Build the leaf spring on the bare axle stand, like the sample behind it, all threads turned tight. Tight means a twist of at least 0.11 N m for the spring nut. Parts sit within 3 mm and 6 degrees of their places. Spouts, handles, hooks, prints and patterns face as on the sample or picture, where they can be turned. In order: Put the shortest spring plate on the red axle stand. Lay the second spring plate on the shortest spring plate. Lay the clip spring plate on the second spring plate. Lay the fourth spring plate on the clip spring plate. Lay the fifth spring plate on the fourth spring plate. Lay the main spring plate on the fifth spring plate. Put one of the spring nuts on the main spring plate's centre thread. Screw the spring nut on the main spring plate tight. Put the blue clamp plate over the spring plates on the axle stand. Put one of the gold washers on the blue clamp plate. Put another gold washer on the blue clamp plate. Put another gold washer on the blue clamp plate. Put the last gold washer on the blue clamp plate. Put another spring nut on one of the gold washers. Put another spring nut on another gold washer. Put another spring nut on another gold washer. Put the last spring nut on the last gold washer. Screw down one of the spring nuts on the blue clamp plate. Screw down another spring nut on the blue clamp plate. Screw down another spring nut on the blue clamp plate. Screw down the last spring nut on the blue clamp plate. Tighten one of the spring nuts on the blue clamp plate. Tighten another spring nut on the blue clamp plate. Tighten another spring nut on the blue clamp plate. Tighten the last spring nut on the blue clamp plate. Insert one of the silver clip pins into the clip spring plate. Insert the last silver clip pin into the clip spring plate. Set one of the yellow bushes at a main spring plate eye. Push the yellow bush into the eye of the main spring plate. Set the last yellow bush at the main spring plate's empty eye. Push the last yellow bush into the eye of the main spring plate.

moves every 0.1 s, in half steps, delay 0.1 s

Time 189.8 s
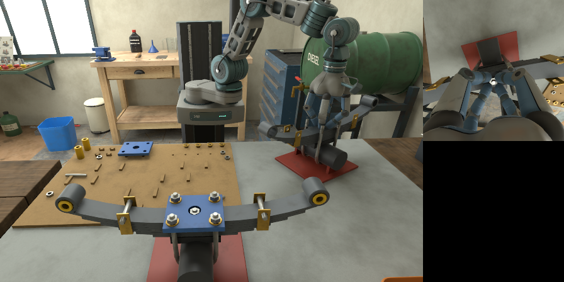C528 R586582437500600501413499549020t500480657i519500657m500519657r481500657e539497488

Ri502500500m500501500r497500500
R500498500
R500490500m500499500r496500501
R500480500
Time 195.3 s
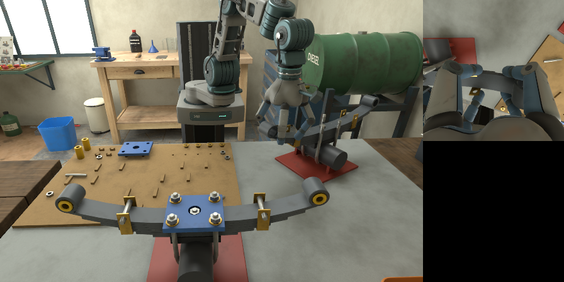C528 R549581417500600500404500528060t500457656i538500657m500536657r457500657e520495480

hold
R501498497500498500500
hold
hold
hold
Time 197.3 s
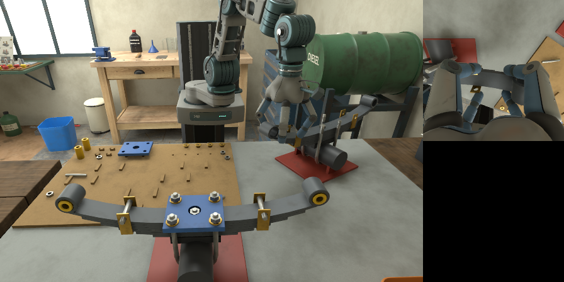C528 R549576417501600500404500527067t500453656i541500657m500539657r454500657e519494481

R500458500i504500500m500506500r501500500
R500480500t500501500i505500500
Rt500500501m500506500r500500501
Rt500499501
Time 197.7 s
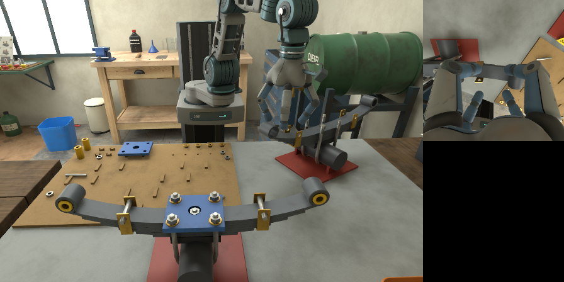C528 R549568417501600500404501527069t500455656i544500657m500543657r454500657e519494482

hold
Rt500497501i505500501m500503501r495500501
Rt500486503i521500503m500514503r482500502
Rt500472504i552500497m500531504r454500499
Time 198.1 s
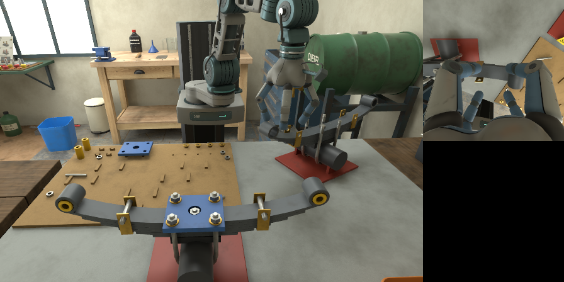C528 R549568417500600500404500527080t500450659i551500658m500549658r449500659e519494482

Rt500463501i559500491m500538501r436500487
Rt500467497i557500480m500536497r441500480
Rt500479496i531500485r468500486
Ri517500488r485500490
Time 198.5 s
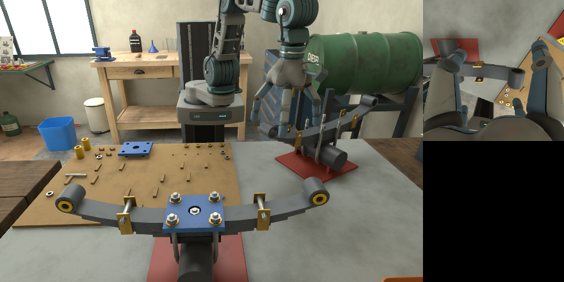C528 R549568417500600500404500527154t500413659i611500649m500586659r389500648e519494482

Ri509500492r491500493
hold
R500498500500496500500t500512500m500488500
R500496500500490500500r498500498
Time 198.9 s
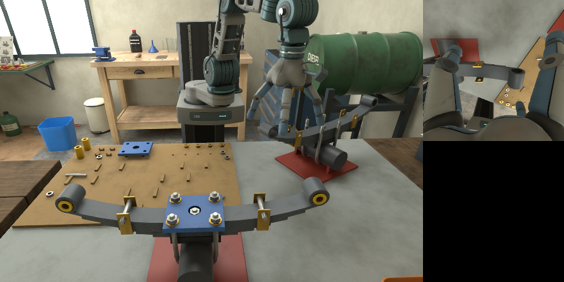C528 R549568417500600500404500527160t500407658i623500639m500593657r377500639e519494482

R500490500500476500500t500511500m500488500
R500484500500458500500t500510499m500490499
R503480501500440500500t500511500m500489500
R506478506500426500500t500511500m500489500
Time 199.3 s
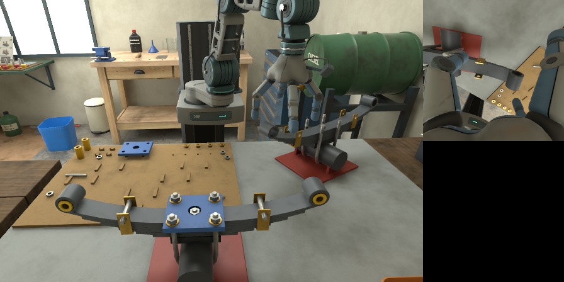C528 R549566417500600500400500504135t500423658i624500638m500578658r376500638e518494481

R510480505500418500500t500511500m500488500
R513484509500412500500t500511500m500489500
R515490509500412500500t500511500m500489500
R519494511500412500500t500511500m500488500
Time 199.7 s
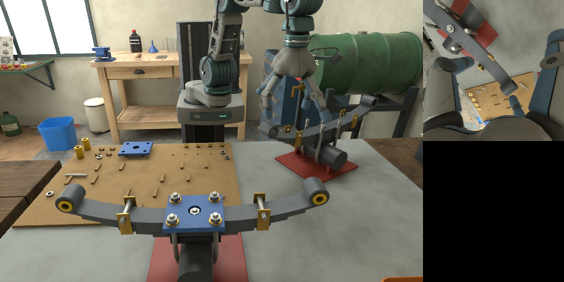C528 R552562418500600500417500444108t500437658i624500638m500564658r376500638e517494481

R522496512500412500500t500511500m500488500
R523500514500412500500t500512500m500488500
R524502515500412500500t500512500m500488500
R527506516500412500500t500513500m500488500
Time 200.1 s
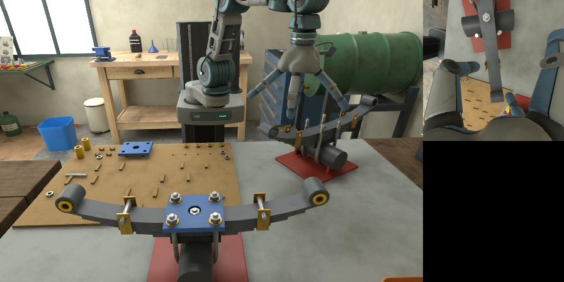C528 R557562421500600500476500403078t500453658i624500638m500550658r376500638e517494481

R530508517502412499500t500513500m500487500
R530510517502412499500t500513500m500487500
R530510517500412500500t500513500m500487500
R531510518500412500500t500513500m500487500
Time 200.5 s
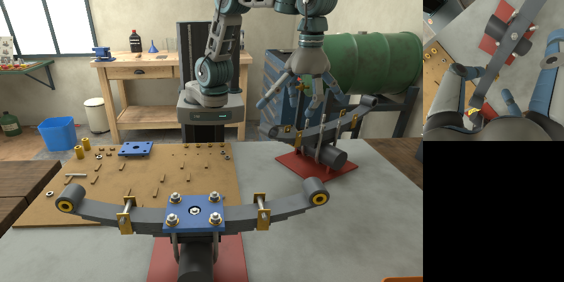C528 R564564425500600500541501409047t500469658i624500638m500535658r376500638e518494480

R531510518499412498500t500511500m500487500
R530510517499412498500m500489499
R528510518500412500500m500494499
R531510518500412500500t500503499m500496499
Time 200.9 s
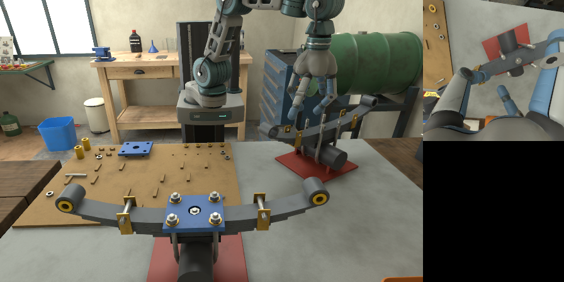C528 R569566428500600500584500446025t500479658i624500638m500523658r376500638e519495480

R531510518500412500500t500506497i498500502m500492497r502500502
R531510518500412500500t500500499i501500500m500498500r500500499
R531510518500414500500
R530512517500414500500t500497501r499500499
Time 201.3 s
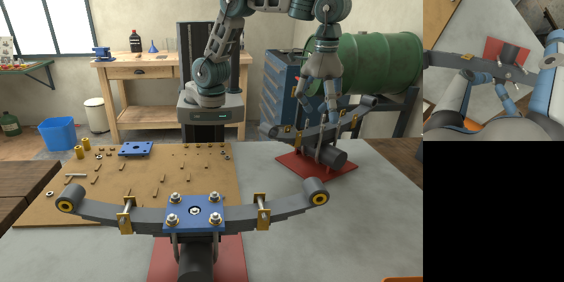C528 R576568432500600500600500509017t500482656i624500638m500518656r377500639e522496480

R530512517500412500500t500499501
R530510517499414498500
R527508516500424500500
R520506513500436500500
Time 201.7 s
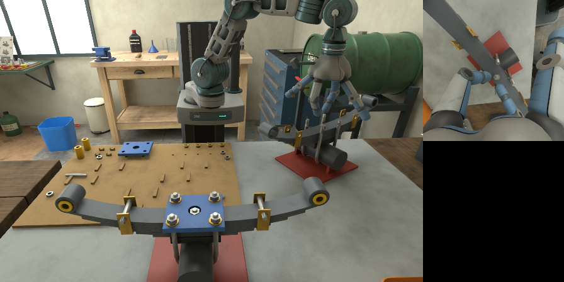C528 R583570436500600500574500567020t500480657i625500638m500519657r376500638e525498479

R516506511502452499500
R509504506502472499500
R504500502499488498500
R502500499499496498500
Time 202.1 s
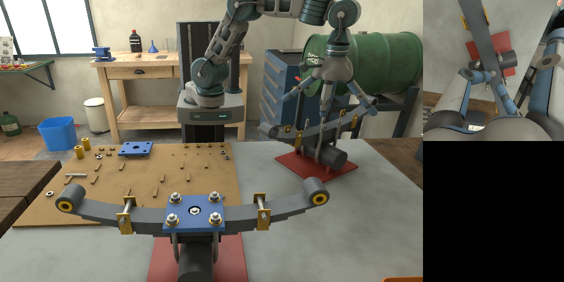C528 R586571438500600501551499586020t500480658i625500638m500519657r376500638e527499479

R500500500
hold
hold
R498508501
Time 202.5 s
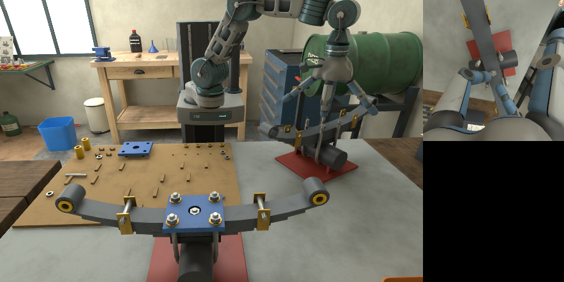C528 R586571437500600500550499587020t500480658i625500638m500519657r376500638e527499479

R498518501
R500514500
hold
hold
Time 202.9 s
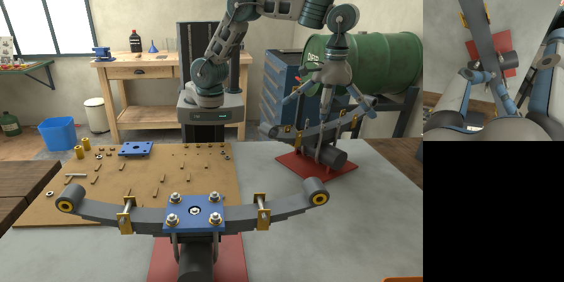C528 R586574438500600500550499587020t500480658i625500638m500519657r376500638e527500479

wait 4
R499520498
R501540497
R502540499500498500500
R500528500
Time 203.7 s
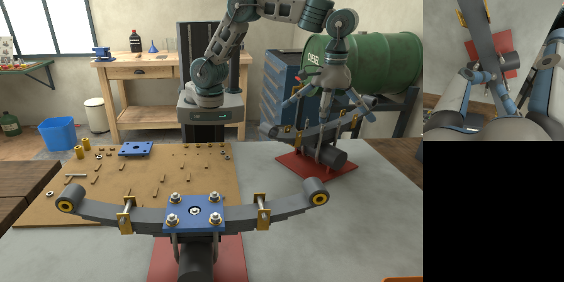C528 R586578437500600500550499587020t500480658i624500638m500519657r376500638e527500478

R498522501
R500520500
R500512500
R500512500501500502500t500498501m500501501
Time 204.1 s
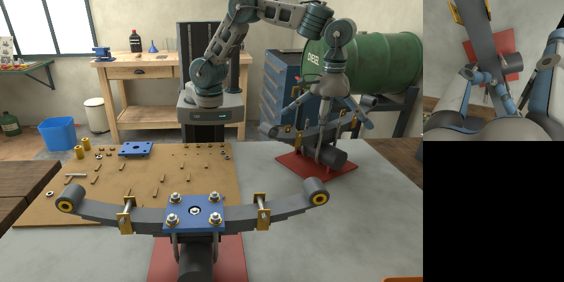C528 R586582437501600500550500587018t500481657i624500638m500519657r376500638e528501477

Rm500502501
hold
Rt500503501m500497501
hold
Rt500504501
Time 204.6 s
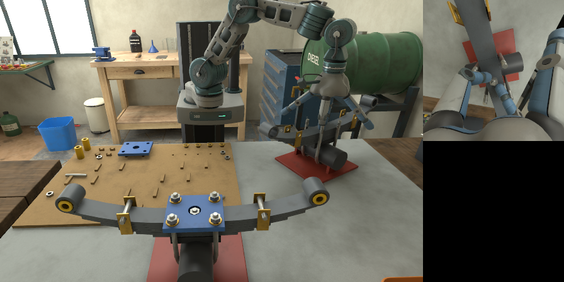C528 R586582437500600500550500587018t500482657i624500638m500519657r376500638e528501477

R501512502t500505500m500501500
Rt500506497i499500501m500490495r501500501
Rt500518489i496500503m500471482r504500504
Rt500527480i493500506m500457465r507500506
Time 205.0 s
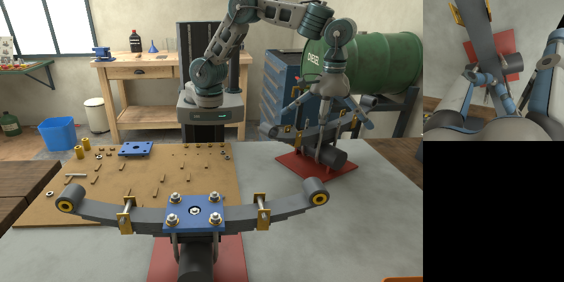C528 R586582437500600500550500587013t500486657i624500638m500518657r376500638e528501477

Rt500529479m500456463
Rt500525483i493500505m500462470r507500505
Rt500520486i493500505m500468474r507500505
Ri493500505m500467473r507500505
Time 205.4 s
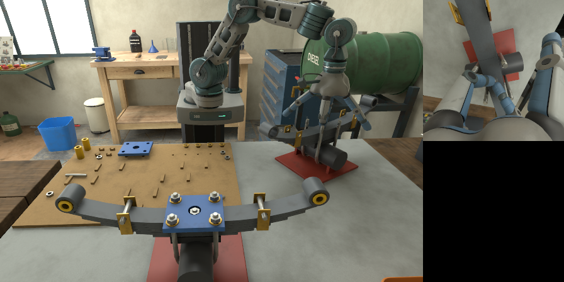C528 R586582437501600500550500587000t500491653i618500643m500510653r383500644e528501477

Rt500521485i493500505m500466472r507500505
Rt500522484i493500505m500466471r507500505
Ri493500504m500465470r507500504
R499508503t500523483i493500504m500464469r506500504
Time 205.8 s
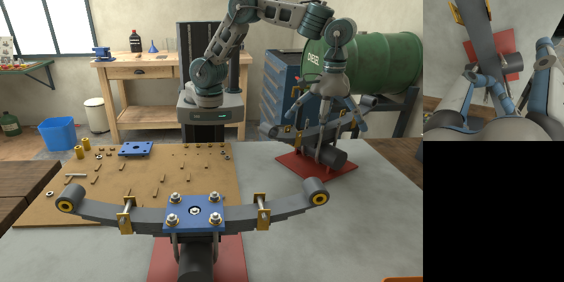C528 R586582437501600500550500587000t500491653i609500649m500510653r391500650e528501477

R499502503501504502500i493500504m500463468
R499502503501528502500t500524482i493500504m500463467r505500502
R499502503500556500500i494500503r502500501e499502498
R499502503500568500500
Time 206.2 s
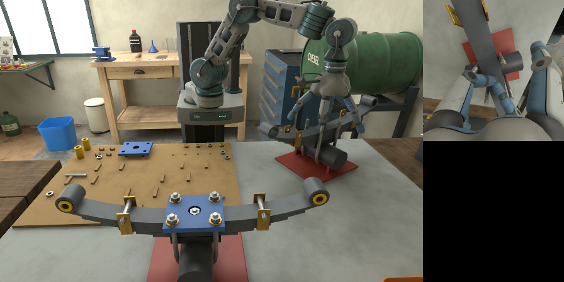C528 R586582437500600500557500582000t500491653i601500654m500509653r397500654e528501478

R499502503501566502500r503500501
R501502502501542502500
hold
hold
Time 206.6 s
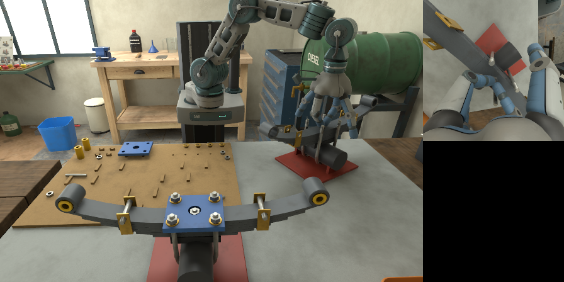C528 R586582437500600500586500552000t500491653i598500656m500509653r401500655e528501478

hold
R499502503500514500500
R499502503500526500500
R501502502500520500500
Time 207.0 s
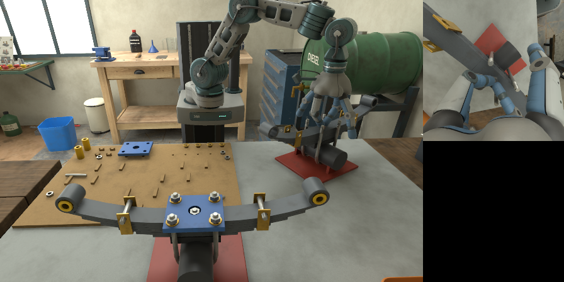C528 R586582437500600500588500548000t500491653i598500656m500509653r402500655e528501478

Rr501500501
hold
hold
R501502502503520501500
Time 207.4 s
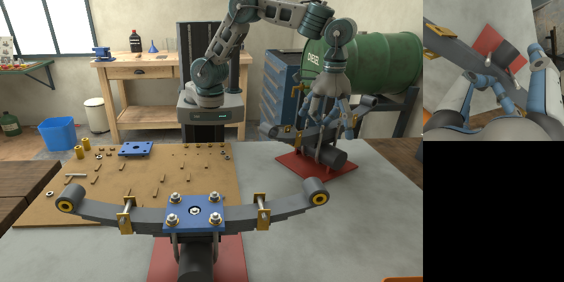C528 R586582437500600500592500540000t500491653i598500656m500509653r402500656e528501478

R501502502503538501500
R501502502500546500500
R501502502500544500500
R501502502500528500500
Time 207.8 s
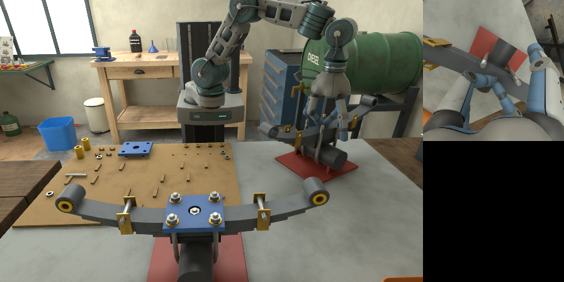C528 R586582437500600500598500518000t500491653i598500656m500509653r403500656e529500478

hold
hold
R501502502500520500500
R501502502500540500500
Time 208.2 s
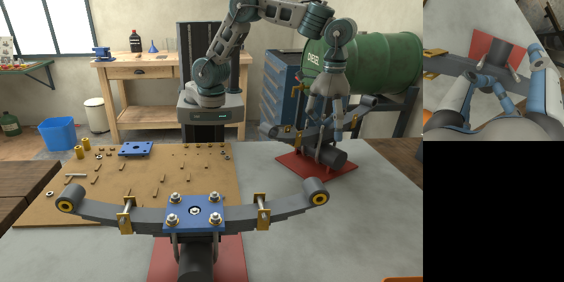C528 R586582437500600500600500506000t500491653i598500656m500509653r403500656e529500478

R501502502501546502500
R501502502501544502500
R501502502500528500500
hold
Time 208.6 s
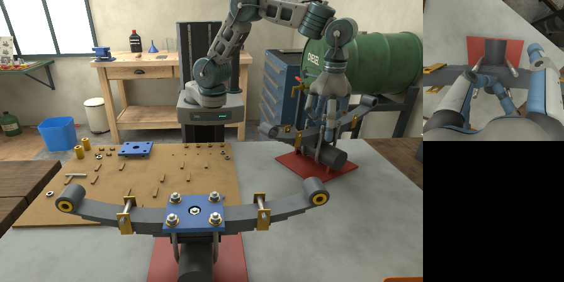C528 R586582437500600500597500476000t500491653i598500656m500509653r403500656e529500479

hold
R501502502500520500500
R501502502500540500500
R501502502502546499500
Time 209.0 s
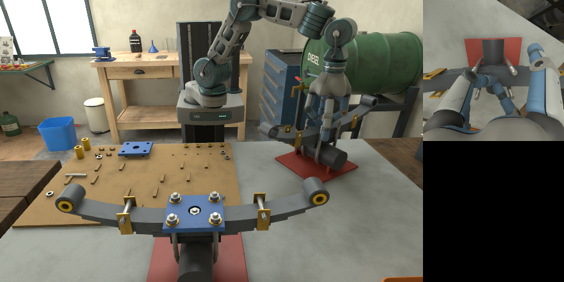C528 R586582437500600500594500466000t500491653i598500656m500509653r403500656e529500479

R501502502502544499500
R502502503501528502500
hold
hold
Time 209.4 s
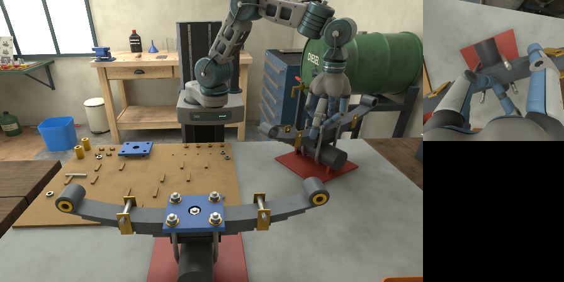C528 R585582437500600500581500441000t500491653i598500656m500509653r403500656e530499479

R501502502500514500500
R501502502500526500500
R501502502500520500500
hold
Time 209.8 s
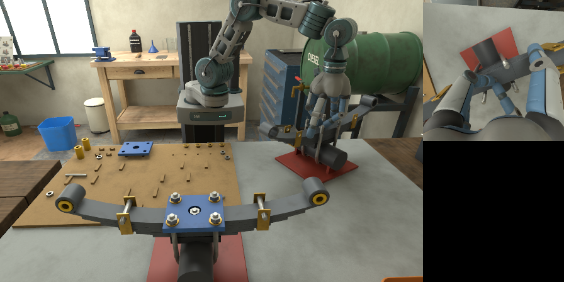C528 R585582437500600500574500433000t500491653i598500656m500509653r403500656e530499480

hold
Rt500524482m500464467
Rt500517489i507500497m500472479r493500496
Rt500502498i515500491m500492495r482500489
Rt500491503i520500488m500509503r482500489
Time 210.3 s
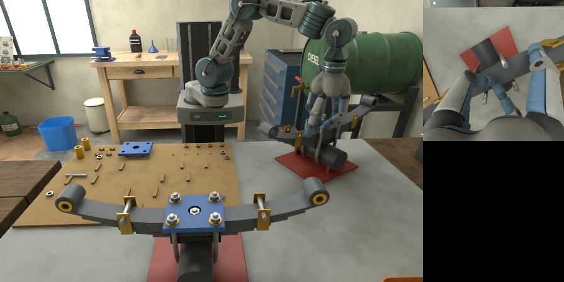C528 R585582437500600500572500431000t500491653i600500655m500509653r400500655e530499480

Rt500488504i517500489m500512504r486500491
Rt500487505i515500489m500514505r487500490
R500498500t500490504m500512505r490500492
R500482500t500498501m500505502
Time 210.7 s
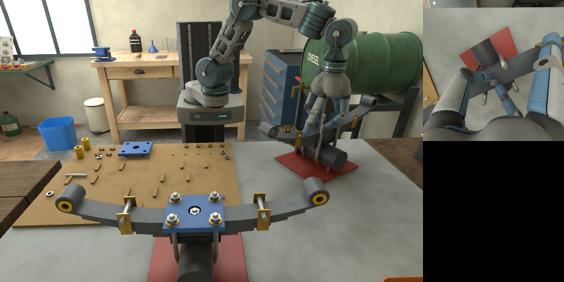C528 R586582437500600500572500431021t500480657i620500641m500520657r381500643e530499480

R500466500m500499500
R500460500t500503499
R500464500
R500478500
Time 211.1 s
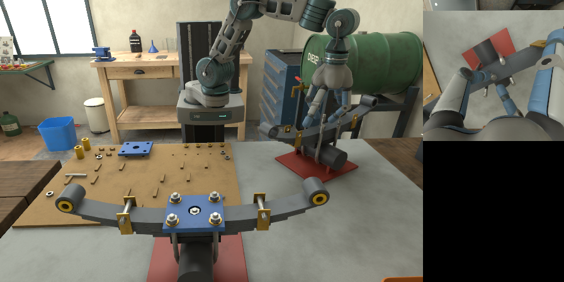C528 R586576437500600500572500431023t500479658i624500638m500521658r376500638e530498481

hold
hold
hold
R499504498500488500500
R499506498500472500500
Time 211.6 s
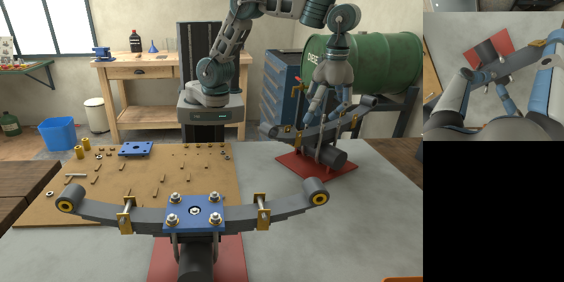C528 R586574437500600500572500431022t500480657i624500638m500521658r376500638e529498481

R501506497500448500500
R501506497500424500500
R499508498500412500500
R500508500500408500500
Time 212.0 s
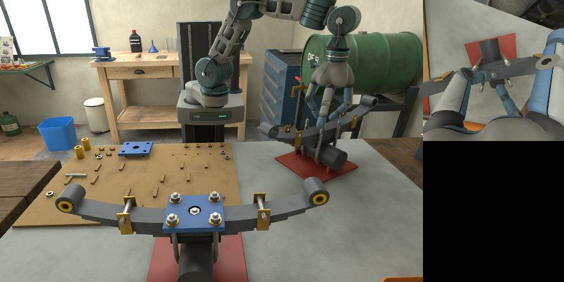C528 R586575437500600500592500462022t500480657i624500638m500521658r376500638e529499480

R500506500500408500500
R500506500500416500500
R499504498500448500500
R499502498500480500500
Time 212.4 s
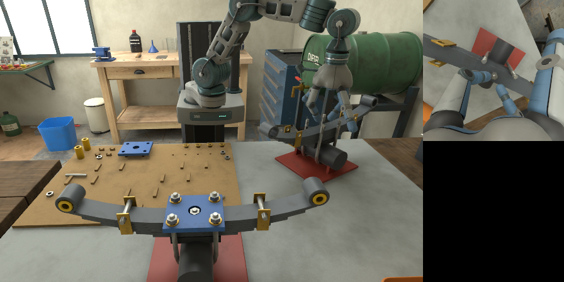C528 R586577437500600500596500527022t500480657i624500638m500521658r376500638e528500479

hold
hold
R498512501
R498524501
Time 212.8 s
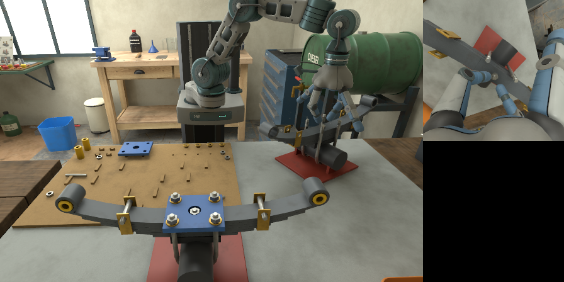C528 R586577436500600500594500535022t500480657i624500638m500521658r376500638e528500478

R500526500
R500520500
R500516500
R500514500
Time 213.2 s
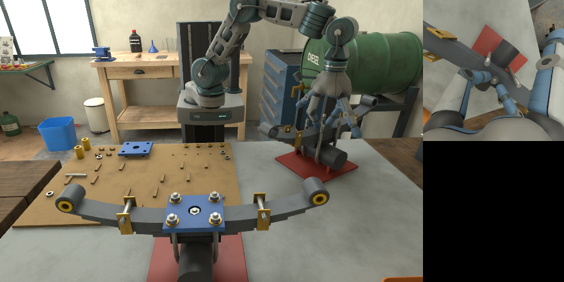C528 R586582437500600500594500535022t500480657i624500638m500521658r376500638e529501478

R498512501
hold
R500512500
hold
Rt500504500m500496500
hold
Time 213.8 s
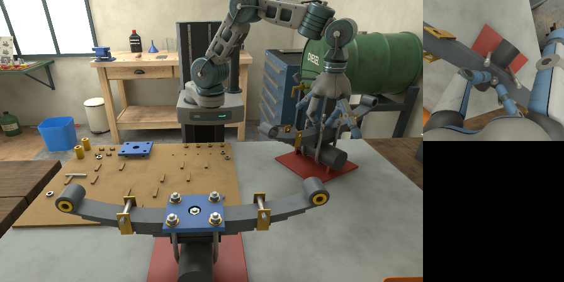C528 R586582437500600500594500535021t500480657i624500638m500520657r376500638e529501478

Rt500504500m500496500
Rt500504501m500496501
Rt500500501m500501500
Rt500511494i499500501m500482490r502500501
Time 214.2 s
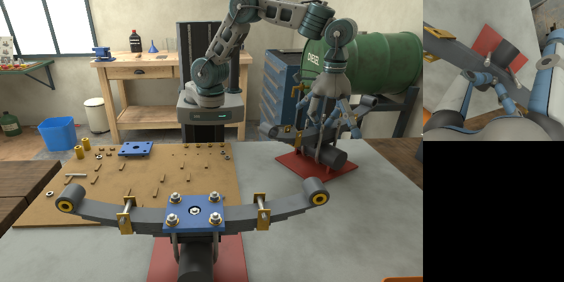C528 R586582437500600500594500535013t500484658i624500638m500517658r376500638e529501478

Rt500522484i496500504m500465474r505500504
Rt500527480i493500506m500458466r507500506
Rt500523485i493500506m500465473r507500505
Rt500517489i493500506m500472479r507500505
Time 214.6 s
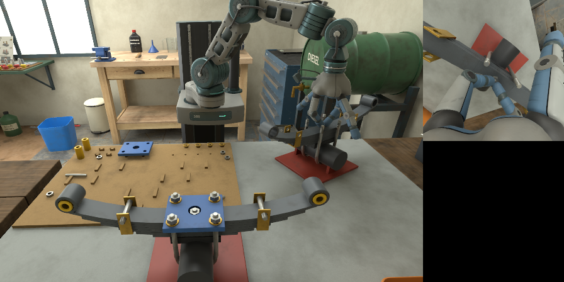C528 R586582437500600500594500535000t500491653i618500643m500509653r382500643e529501478

Ri493500505m500472478r507500505
Rt500518488m500471477r507500505
Rm500470476r506500504
R498512501t500519487i495500503m500469475r507500504
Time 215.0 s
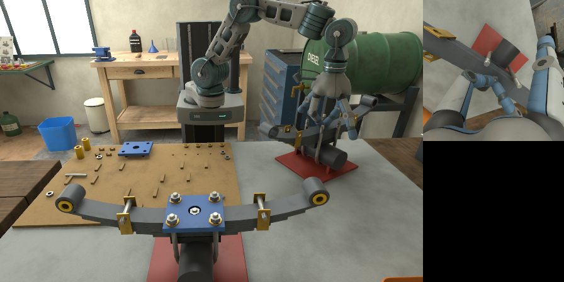C528 R586582437500600500594500535000t500491653i612500648m500509653r389500648e529501478

R498508501i493500504m500468474r507500504
R498502501503506501500t500520486i493500504m500468473
R498502501503530501500t500521485i493500504m500467472r504500503
R498502501500554500500i493500504m500466471r504500503
